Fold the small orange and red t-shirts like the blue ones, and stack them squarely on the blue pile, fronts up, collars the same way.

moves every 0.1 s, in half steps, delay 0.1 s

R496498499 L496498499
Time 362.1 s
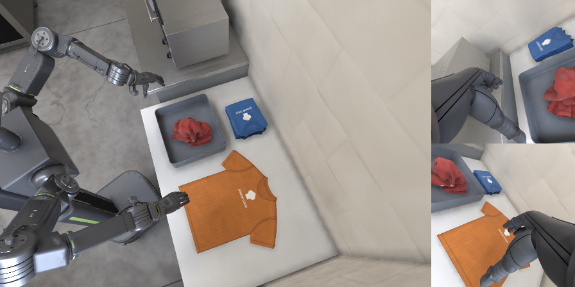C567 R450728286500600500576500565081t513490603i518589604m503590605r489590602l476588586e383638241 L420719410500600500424500435081t513510603i518411604m503410605r489410602l476412586e333663427

R497500503
R498504516502494499500
R499514537507486496500
R498526565514476493500 L498500501
R495538596521468489500
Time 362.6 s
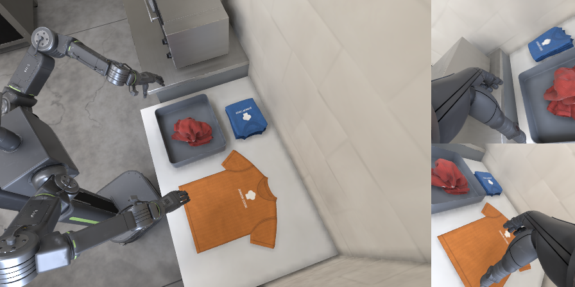C567 R450729288500600501575499567081t513490603i518589604m503590605r489590602l476588586e384639241 L420719410500600500424500435081t513510603i518411604m503410605r489410602l476412586e333663427

R490544623529460484500
R485546647534456478500
R478542664542458473500e599622481
R473534670549464469500
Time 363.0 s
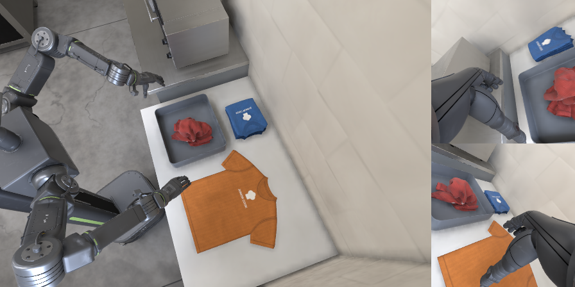C567 R450735305506599514560486579081t513490603i518589604m503590605r489590602l476588586e395649238 L420719410500600500424500435081t513510603i518411604m503410605r489410602l476412586e333663427

R469526667551474467500e590676485
R470516657552486465500e577696490
R474506642547498466500e558712498
R479500618543512469500e535722509
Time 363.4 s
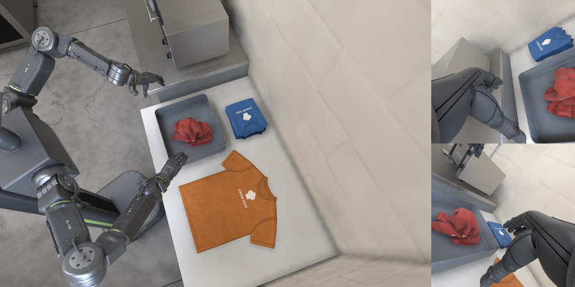C567 R446740335519588543540453579081t513490603i518589604m503590605r489590602l476588586e412680235 L420719410500600500424500435081t513510603i518411604m503410605r489410602l476412586e333663427

R486500591535524474500e509724515
R494506565525534481500e486718523
R499512539515538489500e462706528
R502522517505540497500e444688534
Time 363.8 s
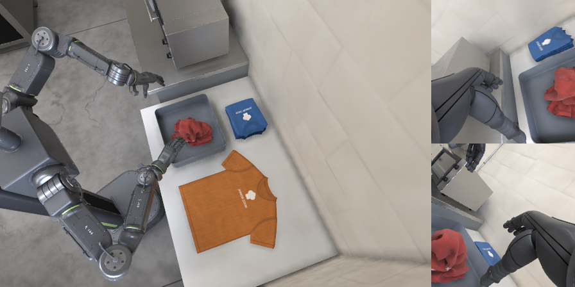C567 R445740349534577555539436566081t513490603i518589604m503590605r489590602l476588586e414705237 L420719411500600500424500435081t513510603i518411604m503410605r489410602l476412586e333663427

R500532498497538503500e432666535
R499538487492534508500e427642536
R494538482489528512500e430616534
R492536482489522512500e439590532
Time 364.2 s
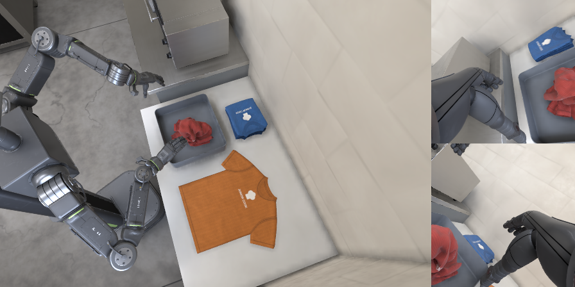C567 R446745350544577546554436555081t513490603i518589604m503590605r489590602l476588586e402736243 L420719411500600500424500435081t513510603i518411604m503410605r489410602l476412586e333663427

R492530484489516510500e451566525
R493520488492510506500e467544519
R496512493e481524512
Re492510506
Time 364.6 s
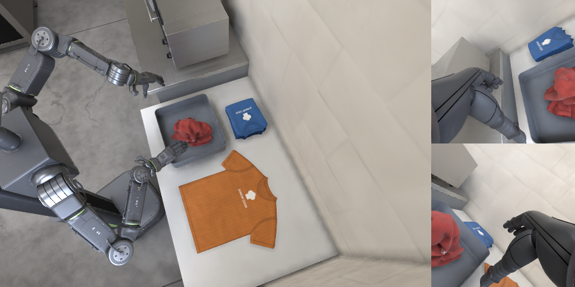C567 R445750347544582538562442553081t513490603i518589604m503590605r489590602l476588586e395744246 L420719411500600500424500435081t513510603i518411604m503410605r489410602l476412586e333663427

hold
R498498500500502500500
hold
hold
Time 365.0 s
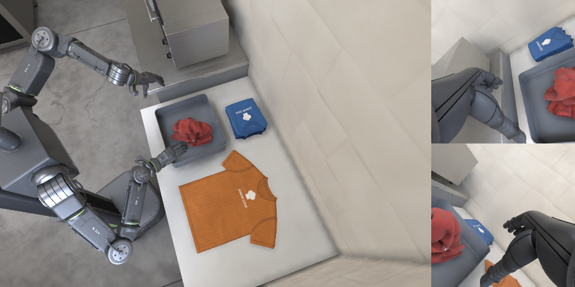C567 R445751347544582537562443553081t513490603i518589604m503590605r489590602l476588586e395745246 L420719410500600500424500435081t513510603i518411604m503410605r489410602l476412586e333663427

hold
L497500497500502500500
L498508489498506500500
L500522475498512501500e509528506
L500538457496520501500e514546512
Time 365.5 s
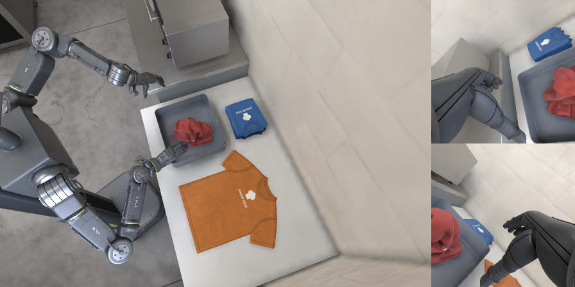C567 R445751347544582537562443553081t513490603i518589604m503590605r489590602l476588586e395745246 L420720410500600499423500436081t513510603i518411604m503410605r489410602l476412586e333663427

L503552439494528501500e519570515
L503560422490536498500e519586517
L500568409487540495500e519606517
L497568396483544492500e512622517
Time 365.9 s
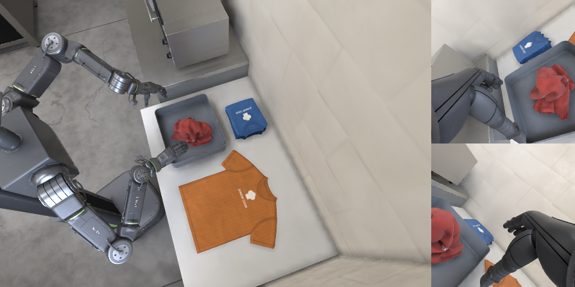C567 R445751347544582537562443553081t513490603i518589604m503590605r489590602l476588586e395745246 L421728400499600496414497448081t513510603i518411604m503410605r489410602l476412586e336672429

Re500500502 L492564389482546487500e510640511
L490556388480546481500e501654506
L487546394478544474500e488672497
L484532405477538468500e474682488
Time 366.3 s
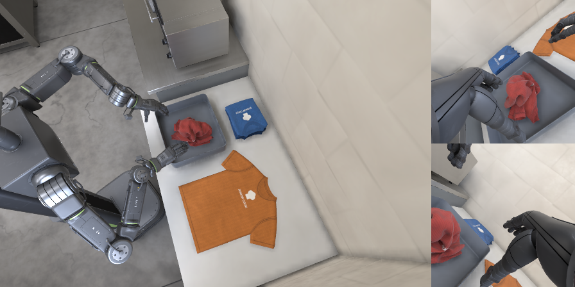C567 R445751347544582537562443553081t513490603i518589604m503590605r489590602l476588586e395745246 L421738383504599487404500471081t513510603i518411604m503410605r489410602l476412586e338691431

L483520426477528461500e461688474
L479510452477518457500e443688463
L476506482480504456500e426686449
L470508515486492457500e410678437
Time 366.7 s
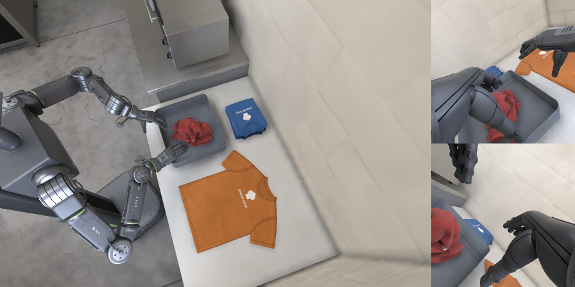C567 R445751347544582537562443553081t513490603i518589604m503590605r489590602l476588586e395745246 L419741371520594474402516485081t513510603i518411604m503410605r489410602l476412586e333719428

L463514549491480461500e395666425
L452524579498470467500e383650416
L438536602505460472500e372632407
L421550621511452482500e366612401
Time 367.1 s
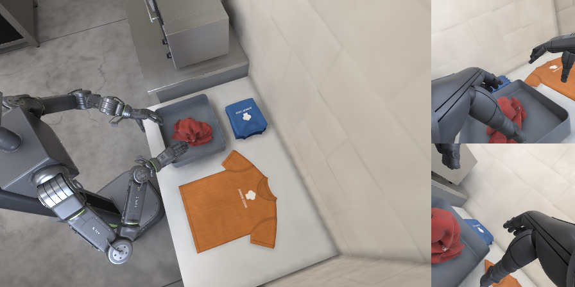C567 R445751347544582537562443553081t513490603i518589604m503590605r489590602l476588586e395745246 L413743380544586473411537473081t513510603i518411604m503410605r489410602l476412586e314751415

L405562629517448490500e364590399
L388570631523448499500e366570401
L376572626527448509500e371552405
L369570616527452515500e380534409
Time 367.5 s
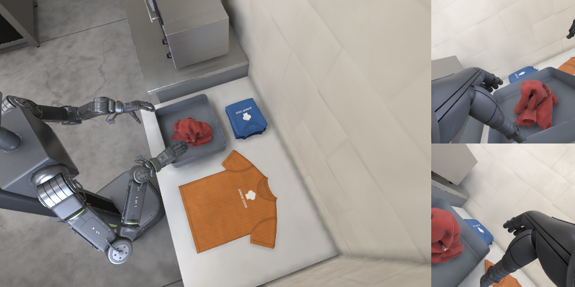C567 R445751347544582537562443553081t513490603i518589604m503590605r489590602l476588586e395745246 L401751398551585491421543456081t513510603i518411604m503410605r489410602l476412586e298761403

L370564604528456519500e391520416
L373554588528462521500e405510425
L386544571526468521500e421504437
L402534554522474520500e436500449
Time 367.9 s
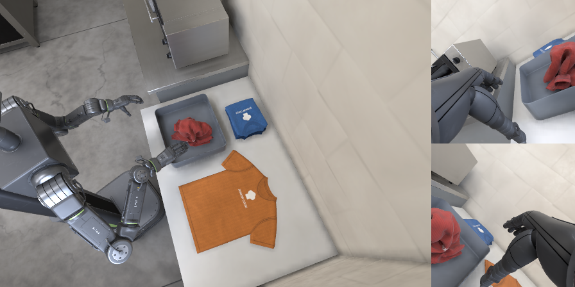C567 R445751347544582537562443553081t513490603i518589604m503590605r489590602l476588586e395745246 L381761415543589515428543445081t513510603i518411604m503410605r489410602l476412586e279766390

L425524539517480516500e454496462
L449516525512486511500e469496474
L472508514e485498486
hold
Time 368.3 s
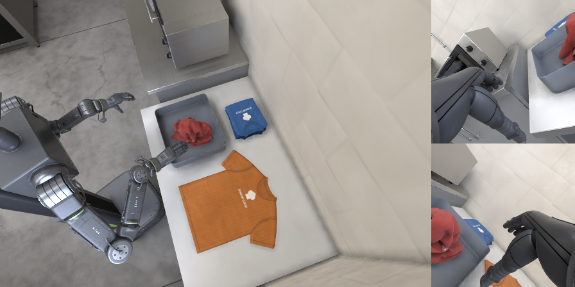C567 R445751347544582537562443553081t513490603i518589604m503590605r489590602l476588586e395745246 L369765421533591527431543442081t513510603i518411604m503410605r489410602l476412586e270765383

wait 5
L497498497
hold
hold
L496498499
hold
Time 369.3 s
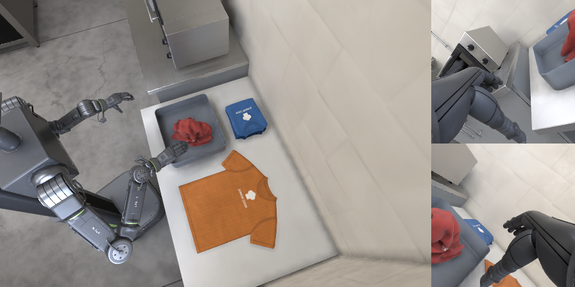C567 R445751347544582537562443553081t513490603i518589604m503590605r489590602l476588586e395745246 L368765422532590528431543441081t513510603i518411604m503410605r489410602l476412586e270765382

hold
L498502493500506502500
L499506485499512506500
L502510476496522509500
L504514468495530511500
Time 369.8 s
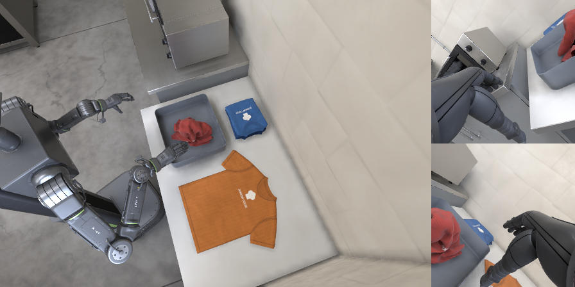C567 R445751347544582537562443553081t513490603i518589604m503590605r489590602l476588586e395745246 L368766421532591526429541444081t513510603i518411604m503410605r489410602l476412586e269765383

L505516462495536513500
L506518460497540514500
L504518458495540513500
L504518458495540513500
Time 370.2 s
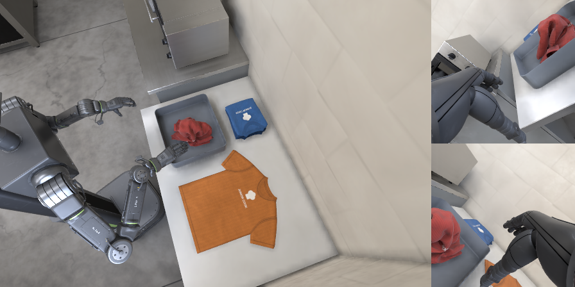C567 R445751347544582537562443553081t513490603i518589604m503590605r489590602l476588586e395745246 L369769415529594519417535457081t513510603i518411604m503410605r489410602l476412586e267763390

L504518458495540513500
L506518458494540515500
L506518458496540516500
L506518458494540515500
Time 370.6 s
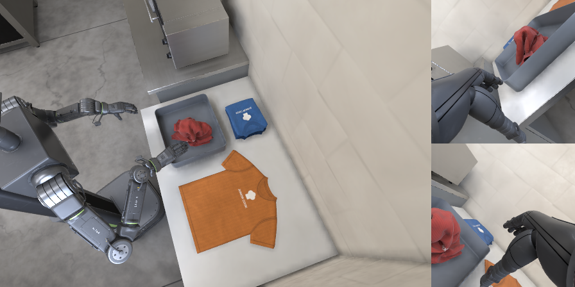C567 R445751347544582537562443553081t513490603i518589604m503590605r489590602l476588586e395745246 L370772408525596510407527475081t513510603i518411604m503410605r489410602l476412586e266760397

L506518458495540513500
L506518458495540513500
L506518458495540513500
L506518458495540513500
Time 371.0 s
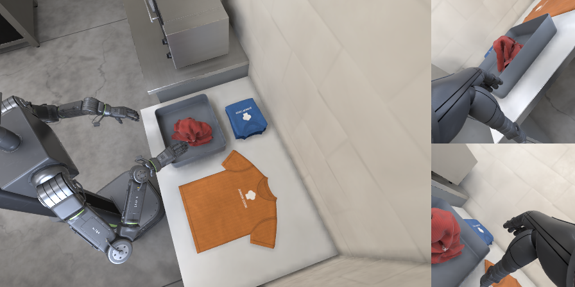C567 R445751347544582537562443553081t513490603i518589604m503590605r489590602l476588586e395745246 L371775401518598503402518498081t513510603i518411604m503410605r489410602l476412586e269757406

L505514464495534511500
L505512472498526510500
L502506482499516506500
hold
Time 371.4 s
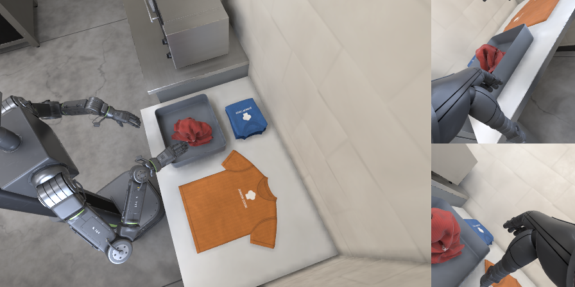C567 R445751347544582537562443553081t513490603i518589604m503590605r489590602l476588586e395745246 L372777396513599499402513512081t513510603i518411604m503410605r489410602l476412586e272756409

hold
hold
hold
R497498514500494502500t500502501i500498501m500497500r500497500l500498501 L500488508500494498500t500498501i500502501m500503500r500503500l500502501
R497498528498490501500t500508501i500492501m500492500r500492500l500494503 L502476519499488496500t500492501i500508501m500508500r500508500l500506503
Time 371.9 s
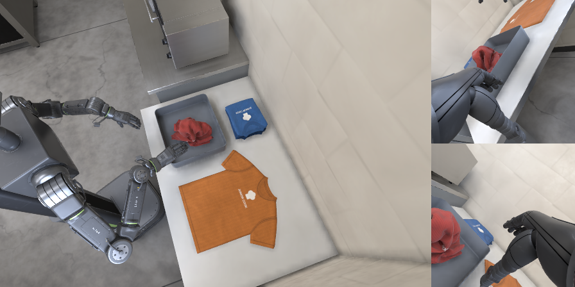C567 R445751347544582537562443553081t513490603i518589604m503590605r489590602l476588586e395745246 L372778395512599498402512515081t513510603i518411604m503410605r489410602l476412586e273756410

R496498550495482503500t500511501i500488501m500488500r500488500l500492504 L502458533500476492500t500489501i500512501m500512500r500512500l500508504
R496498567495476503500t500512500i500488500m500488500r500488500 L504446544500468490500t500488500i500512500m500512500r500512500
R494496577495472505500t500512500i500489500m500488500r500488500l501494503 L506440551501462488500t500488500i500511500m500512500r500512500l500506503
R493496579495470505500t500505500i500498500m500498500r500494500l501493502 L508438553501462488500t500495500i500502500m500502500r500506500l501507502
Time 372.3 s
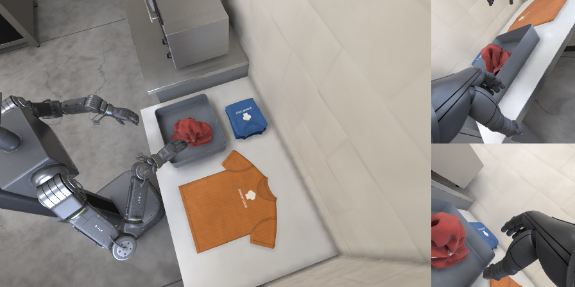C567 R445751353540583539559444559064t513501605i518577605m503578605r490578602l476580590e400745250 L373773399515599499401515505064t513499605i518423605m503422605r490422602l476420590e273756410

R493496579495470505500t501523497i500488499m500493499r500495500l500491502 L509442556501460486500t501477497i500512499m500507499r500505500l501508502
R491496578495470505500t500504500i500496500m500496500l500499500 L509448558501460486500t500496500i500504500m500504500r500503500l500501500
R490496576495470505500t501516498i500491500m500493500l499499499 L511456556503458488500t501484498i500509500m500507500l500503500
R488496573495472505500t499493501i500502500m500499500l500500499 L511462554502458490500t499507501i500498500m500501500
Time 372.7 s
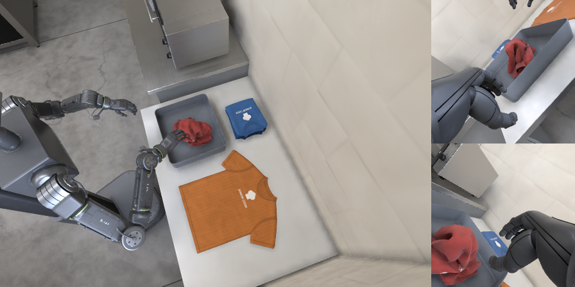C567 R444751365531585542551448569038t513518604i518566605m503570605r490570602l477570593e408744259 L375764408522598503404522485038t513482604i518434605m503431605r490430602l477427592e275757409

R489498571495474505500l500497500 L511468554504458493500
R487500569495476503500i500504500l499502498 L513470555504458493500i500496500
R488500567495476503500t500496500l499504498 L513472555504458493500t500504500
R486502567493478502500 L516474553504458493500e544506498
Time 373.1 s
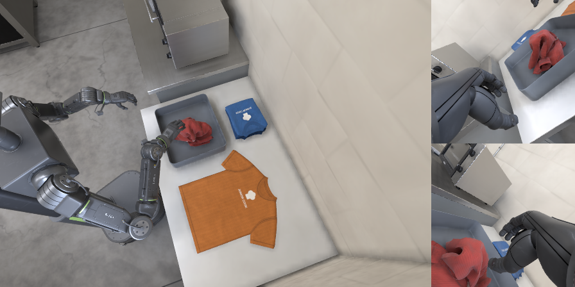C567 R442751377523587543541451577044t512512605i518568605m503568605r490569602l478567594e414742268 L377758417525596510411527464044t512488605i518432605m503432605r490431602l477430592e279759407

R486502565493478502500 L519474548505460495500e529468557
R487504563493478502500 L524476545505462495500e513390647
R487504554496480501500 L521482542505466495500e507320697
R486504548498482501500 L514490543503468495500e516278695
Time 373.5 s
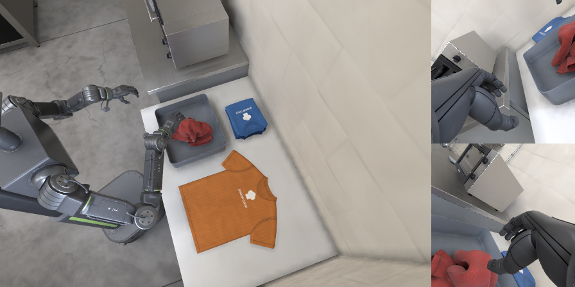C567 R441751387517589542533455583045t512510605i518568605m503568605r490569602l477571592e418741277 L380754425525595517421530446045t512490605i518432605m503432605r490431602l477430592e285755414

R488504540498484501500 L501498548501468496500e528266655
R489504534498486501500 L497500547500470498500e541286609
R491502527498488501500 L493500546500472498500e545318569
R494502517 L493498535500478500500e534378537
